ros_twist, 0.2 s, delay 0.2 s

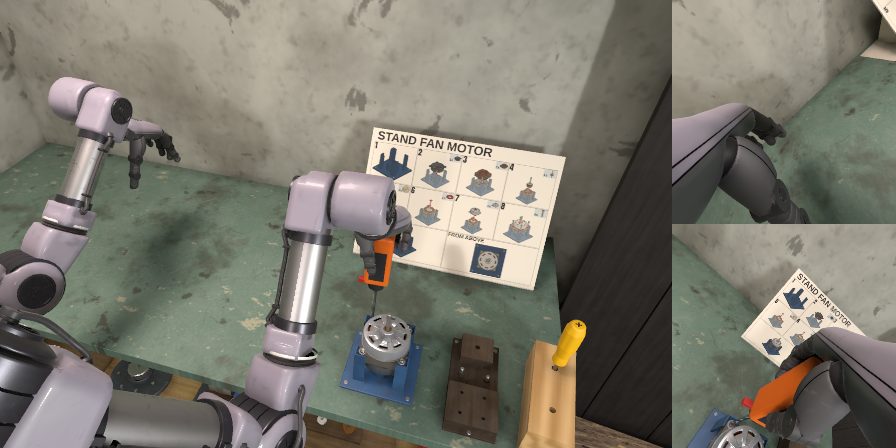R 550 -344 248, 4 -7 -100, 99 17 3, 36, tips 13 21 124, 23 71 125, 5 73 126, -13 73 121, -32 67 110. L 598 177 235, 0 0 -100, -100 0 0, 96, tips 15 12 123, 26 -105 124, 5 -106 125, -16 -106 122, -40 -102 103. Base. Camera -10 -533 810, 69 32 -64, 44 -90 2

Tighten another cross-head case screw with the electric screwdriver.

right_twist: {linear: {x: 0.000, y: 0.000, z: -0.002}, angular: {x: 0.00, y: 0.00, z: 0.00}}
right_gripper: {position: 0.021}
right_thumb: {thumb_x: 0.000, thumb_y: 0.000, thumb_z: 0.000}
right_index: {index_x: 0.000, index_y: 0.000, index_z: 0.000}
right_middle: {middle_x: 0.000, middle_y: 0.000, middle_z: 0.000}
right_ring: {ring_x: 0.000, ring_y: 0.000, ring_z: 0.000}
right_little: {little_x: 0.000, little_y: 0.000, little_z: 0.000}
left_twist: {linear: {x: 0.000, y: 0.000, z: 0.000}, angular: {x: 0.00, y: 0.00, z: 0.00}}
left_gripper: {position: 0.096}
left_thumb: {thumb_x: 0.000, thumb_y: 0.000, thumb_z: 0.000}
left_index: {index_x: 0.000, index_y: 0.000, index_z: 0.000}
left_middle: {middle_x: 0.000, middle_y: 0.000, middle_z: 0.000}
left_ring: {ring_x: 0.000, ring_y: 0.000, ring_z: 0.000}
left_little: {little_x: 0.000, little_y: 0.000, little_z: 0.000}
cmd_vel: {linear: {x: 0.000, y: 0.000}, angular: {z: 0.00}}
